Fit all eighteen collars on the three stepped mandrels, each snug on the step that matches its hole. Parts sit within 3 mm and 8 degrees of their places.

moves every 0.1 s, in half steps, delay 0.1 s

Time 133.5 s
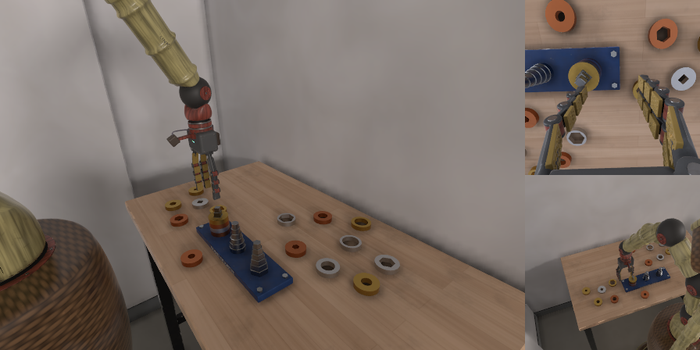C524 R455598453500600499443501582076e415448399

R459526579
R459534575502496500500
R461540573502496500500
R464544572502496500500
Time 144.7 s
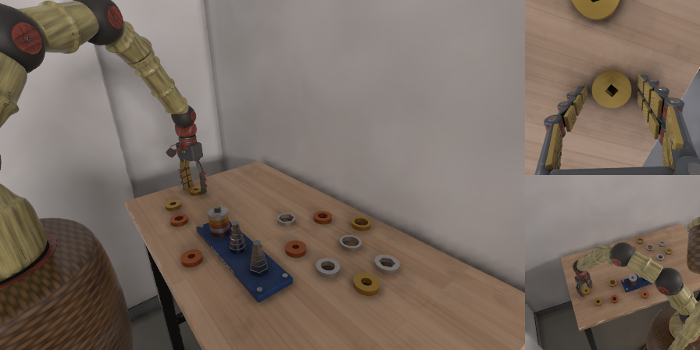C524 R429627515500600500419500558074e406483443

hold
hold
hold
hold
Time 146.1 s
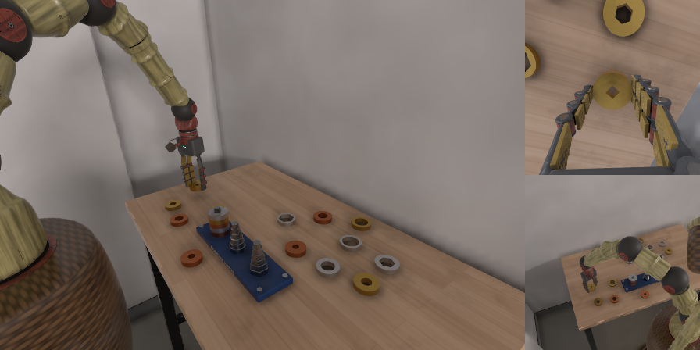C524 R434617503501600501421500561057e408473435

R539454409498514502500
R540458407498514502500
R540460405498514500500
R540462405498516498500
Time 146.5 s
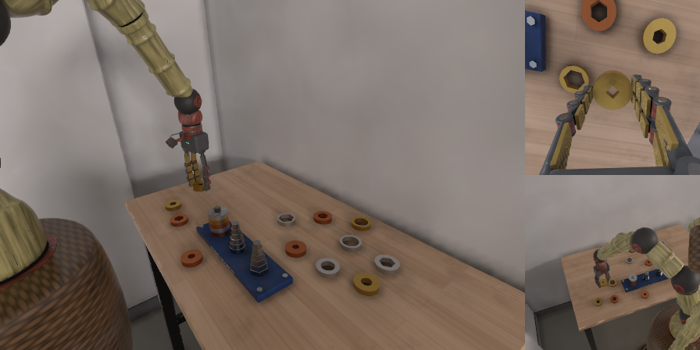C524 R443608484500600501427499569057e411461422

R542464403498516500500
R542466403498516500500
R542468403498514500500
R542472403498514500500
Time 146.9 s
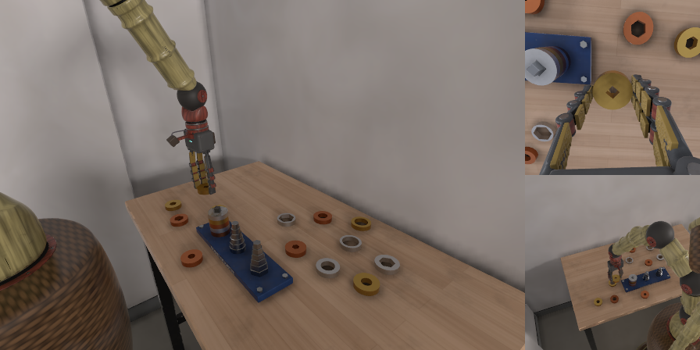C524 R451602466500600501435499576057e414452408

R540478407498512500500
R536482414498510500500
R530490430496508499500
R522498447
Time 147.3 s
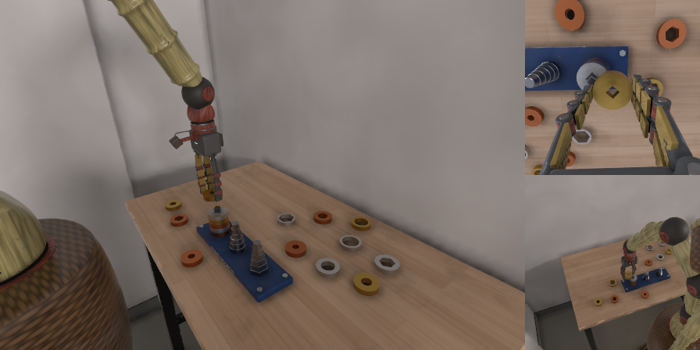C524 R459598446500600501442499581057e416447396

R513504467498502500500
R506506485
R503502492
R501498496
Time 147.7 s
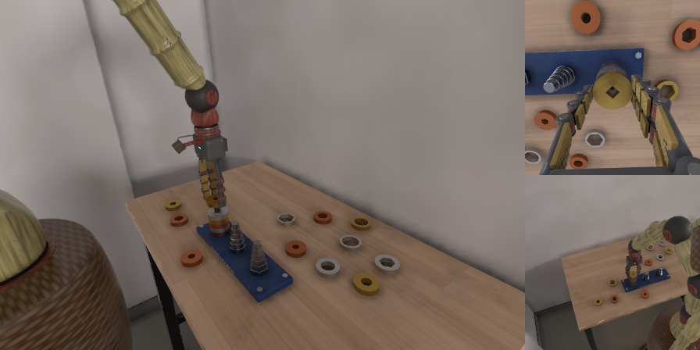C524 R463599439500600500444500583057e418446393

hold
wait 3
R498498498
hold
hold
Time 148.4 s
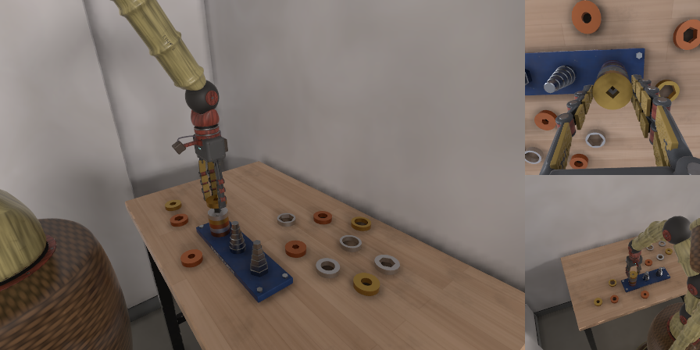C524 R463600438500600499444501583057e418447393

hold
R498504498
R498512498
R498514498
R500512498
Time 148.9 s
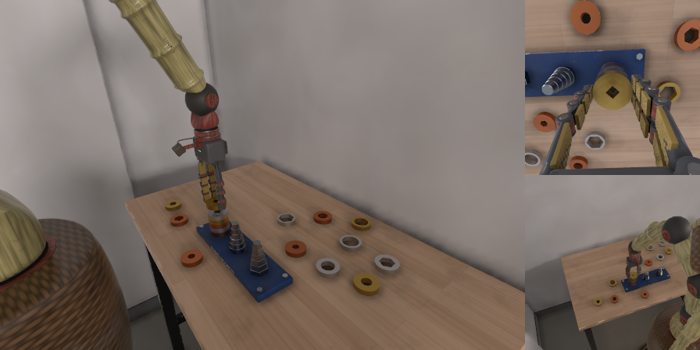C524 R462602438500600499444501583057e419448394

R500512498
R500510498
R500506498
R500502498
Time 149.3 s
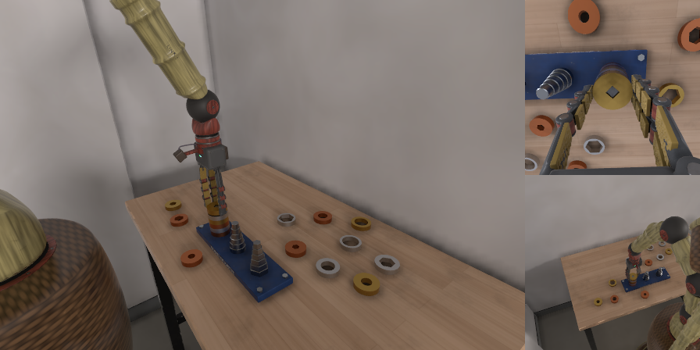C524 R463605438500600499444501583057e420450396

hold
hold
R498498498500500500510
R498498498500500500509
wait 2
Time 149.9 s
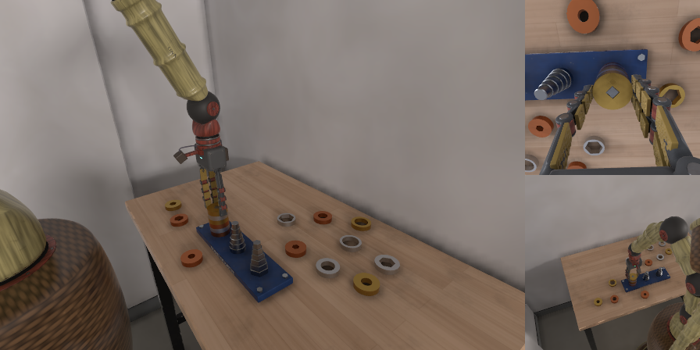C524 R463606438500600500444501583057e421450396

hold
hold
hold
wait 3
R505474497500500500510
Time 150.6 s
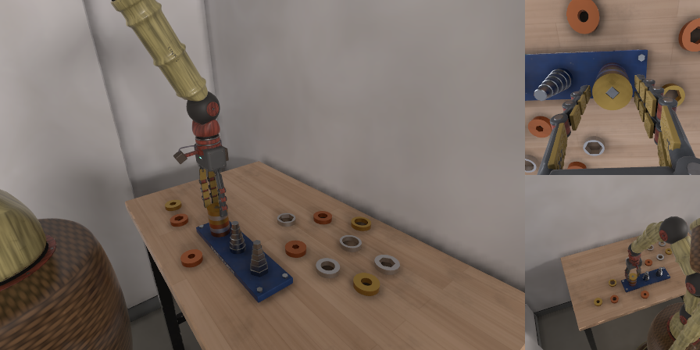C524 R463606438500600499444501583066e421450396

R511450493
R534436491
R557440486
R585458482
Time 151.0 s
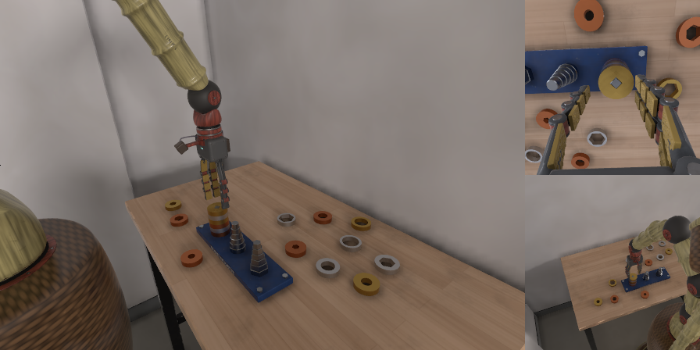C524 R466598438501600500444501583071e419446392

R602478476500500500500
R611498475
R609510475
R604520476
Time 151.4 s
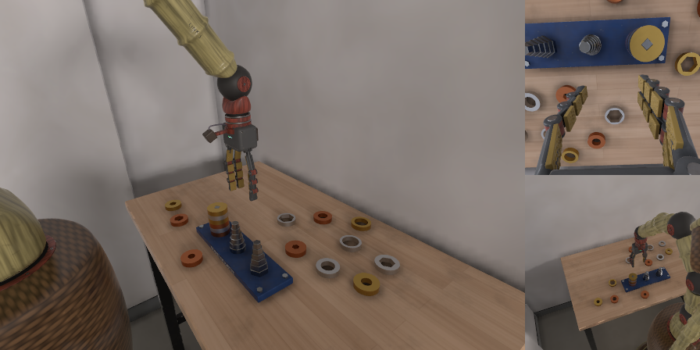C524 R487592434500600500444500583076e428448390

R604524476
R602530476
R602536476
R602538478
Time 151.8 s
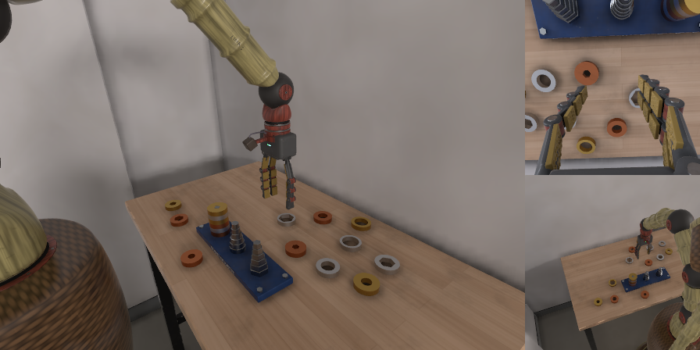C524 R510598429499600500444500583076e443458390

R598542480
R598544480
R594546481
R587544482
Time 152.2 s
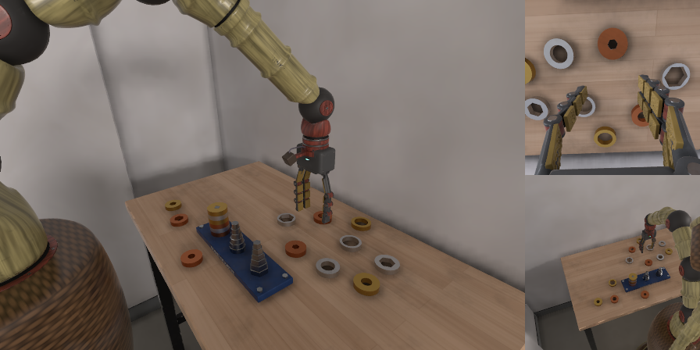C524 R533607425499600500444500583076e458472390

R579544483
R562538487
R544532490
R527520496
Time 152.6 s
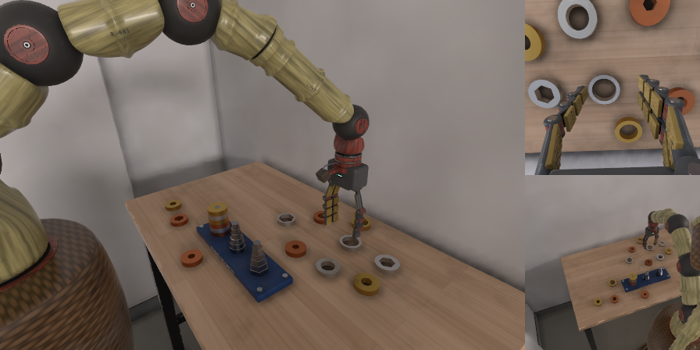C524 R550618421499600500444500583076e470488389

R510512497
R502502500
hold
R496496501502500500500
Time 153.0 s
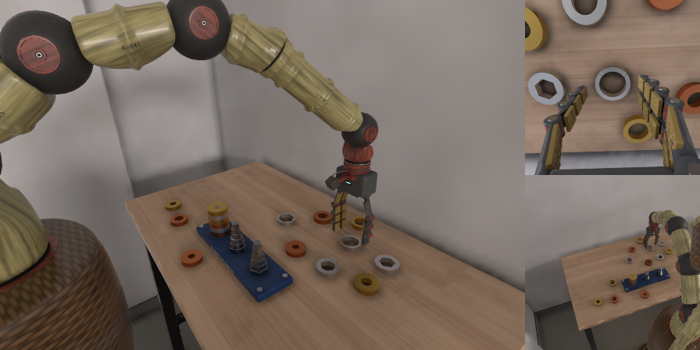C524 R555621420500600500444500583076e473492389

R496498499
hold
hold
hold
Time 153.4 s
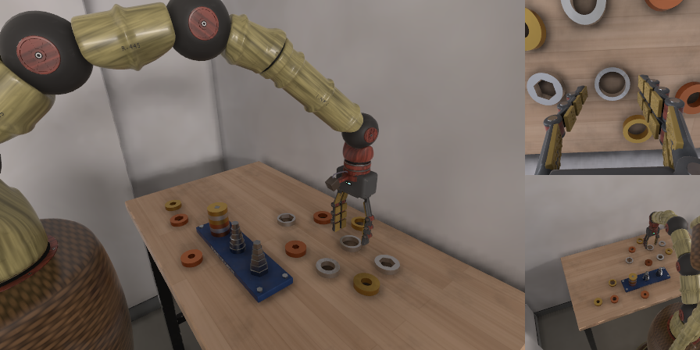C524 R555621420500600500444499583076e473493389

R496494501
R493494503
R494494501
hold
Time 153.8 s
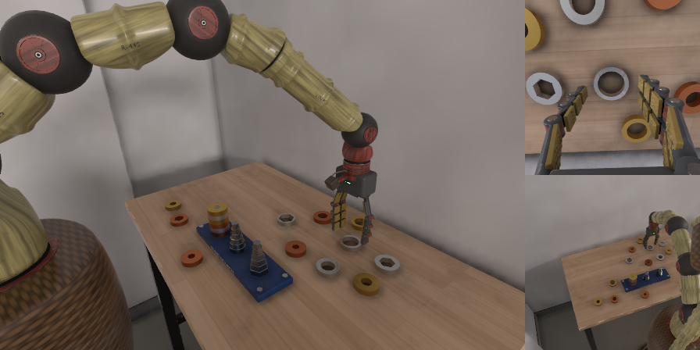C524 R554621421500600500444500583076e473492389

hold
hold
R498514498
R497530495500500500464
R497530495
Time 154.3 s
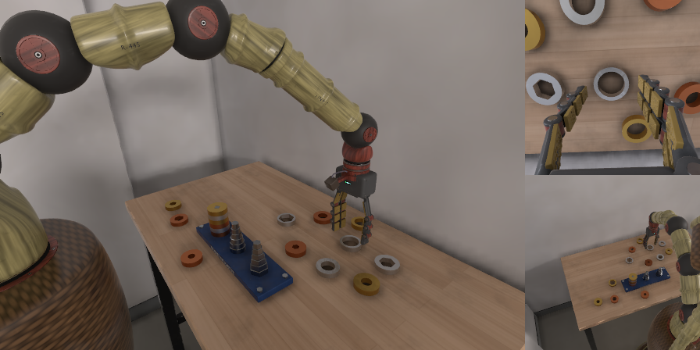C524 R555622420500600500444500583076e473493389

R498516500
hold
R496498499
hold
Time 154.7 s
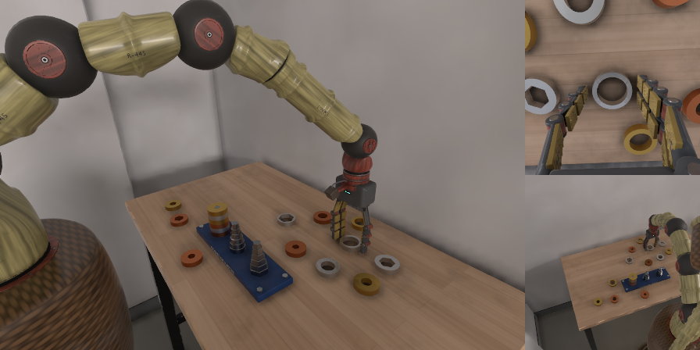C524 R554628420499600500444499583070e474496389

hold
hold
hold
hold
